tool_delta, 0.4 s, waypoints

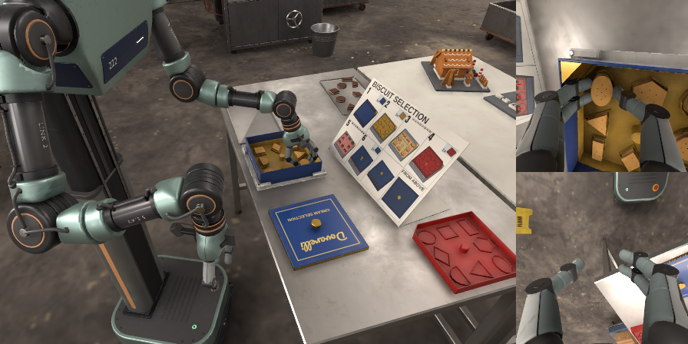R -107 637 428, 0 100 0, 18 0 98, 50, tips 0 -34 145, 12 33 146, -12 33 146. L 134 786 965, 30 95 -6, -92 27 -27, 27, tips 0 23 145, 12 -21 146, -12 -21 146. Base. Camera 822, -2 65 76, 100 4 0

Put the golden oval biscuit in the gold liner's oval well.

R500501500500500500499t500500500i500500500m500500500 L500501502500500500504t500503500i500497500m500497500 B501500500
